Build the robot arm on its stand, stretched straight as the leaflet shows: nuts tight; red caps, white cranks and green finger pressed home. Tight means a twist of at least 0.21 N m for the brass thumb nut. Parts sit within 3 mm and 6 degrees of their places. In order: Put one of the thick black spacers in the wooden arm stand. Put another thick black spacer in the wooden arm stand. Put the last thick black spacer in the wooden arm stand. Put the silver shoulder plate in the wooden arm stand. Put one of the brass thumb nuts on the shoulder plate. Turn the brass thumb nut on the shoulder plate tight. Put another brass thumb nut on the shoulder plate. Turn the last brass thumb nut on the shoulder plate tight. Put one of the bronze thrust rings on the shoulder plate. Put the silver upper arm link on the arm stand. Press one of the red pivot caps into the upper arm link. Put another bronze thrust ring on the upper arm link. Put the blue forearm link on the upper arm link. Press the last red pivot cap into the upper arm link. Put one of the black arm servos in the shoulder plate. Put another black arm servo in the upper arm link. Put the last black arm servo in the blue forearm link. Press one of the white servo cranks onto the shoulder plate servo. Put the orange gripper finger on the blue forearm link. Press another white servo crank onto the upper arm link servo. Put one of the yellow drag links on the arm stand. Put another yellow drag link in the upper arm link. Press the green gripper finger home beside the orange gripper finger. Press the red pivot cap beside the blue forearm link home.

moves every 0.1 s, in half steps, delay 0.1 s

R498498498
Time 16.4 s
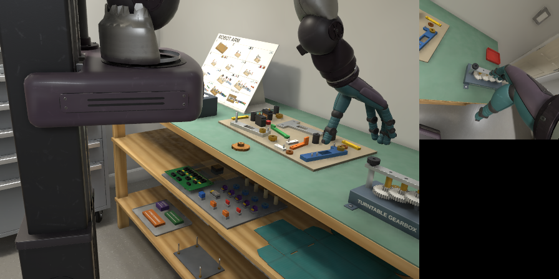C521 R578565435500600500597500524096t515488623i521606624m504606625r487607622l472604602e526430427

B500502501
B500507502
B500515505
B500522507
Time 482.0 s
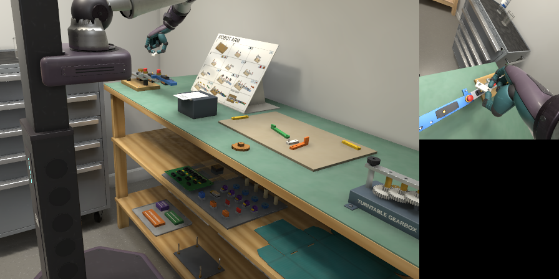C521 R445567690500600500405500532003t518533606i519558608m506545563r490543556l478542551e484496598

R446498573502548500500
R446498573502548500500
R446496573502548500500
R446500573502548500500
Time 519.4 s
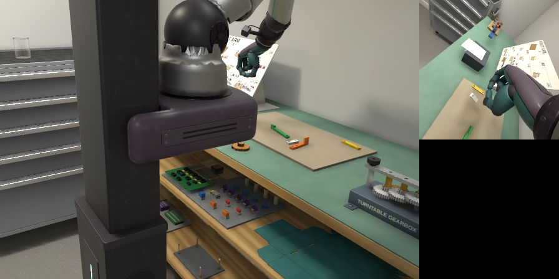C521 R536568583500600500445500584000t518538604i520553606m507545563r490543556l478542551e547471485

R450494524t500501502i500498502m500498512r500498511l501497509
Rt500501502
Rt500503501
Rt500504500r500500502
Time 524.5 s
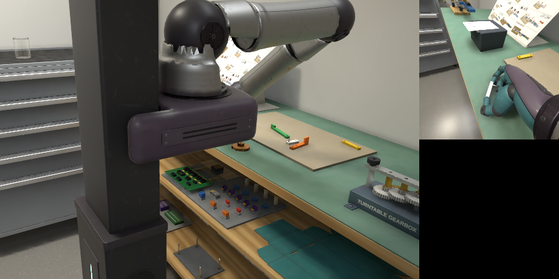C521 R505612558453588508518500598023t516521606i517573607m506543570r490540562l479539555e571510476

Rm500500497l500500498
Rm500500497r500501497l500500498
R498496498
R498490498t500506498m500500497r500501498l500501499
R498482498
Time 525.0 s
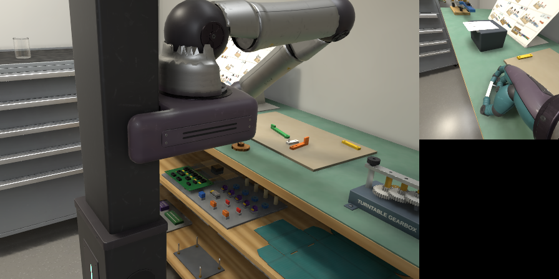C521 R505612558453588508518500598022t517521607i517573607m506543566r490541558l479539553e571510476

R500476498
R506472499499494494500m500501499r499501499l500501499
R517470506498486482500
R525474511497478472500
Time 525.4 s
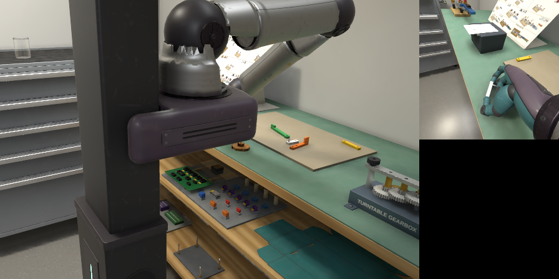C521 R505609558453588508517500599023t516521606i517573607m506544563r490541557l479540552e570507476

R530480517498472464500m500501500r500501499l500501499
R532486516498470462500
R532490516500470462500
R532492516501470462500
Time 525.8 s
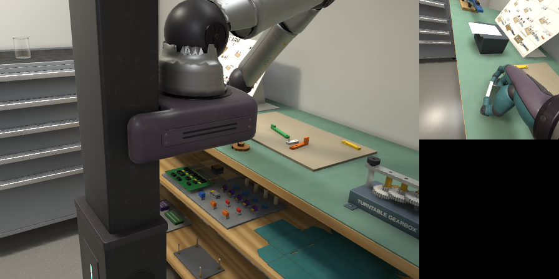C521 R510606560468595501503500600023t516521606i517573607m506545563r490543556l478542551e561492483

R532494516503470461500
R534494516505470461500
R534496516505470461500
R532496514507470461500
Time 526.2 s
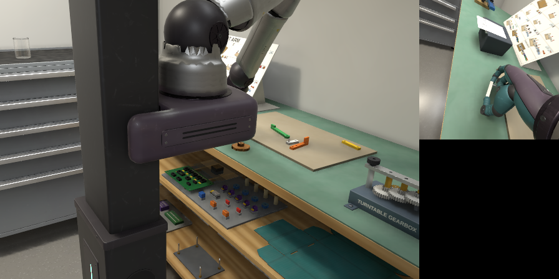C521 R516606563489599499486500599023t516521606i517573607m506545563r490543556l478542550e551484489

R532498514509468461500
R532498514511468460500
R532500514514470462500e495504507
R532500514514470464500e504510502
